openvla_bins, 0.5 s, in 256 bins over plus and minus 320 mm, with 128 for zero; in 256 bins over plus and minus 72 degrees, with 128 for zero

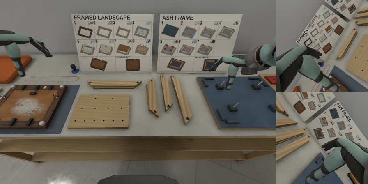R 304 -54 440, 0 63 77, -20 -76 62, 81, tips 13 -10 103, 18 89 104, 3 90 105. L -315 -89 364, 0 63 78, -30 74 -60, 81, tips 13 10 103, 18 -89 104, 3 -89 105. Base. Head 0 41. Camera 1328, 0 -63 -78

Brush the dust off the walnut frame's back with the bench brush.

128 128 128 128 128 128 255 128 128 128 128 128 128 128 128 128 128 128 128 128 128 128 255 128 128 128 128 128 128 128 128 128 135 69 128 128 128
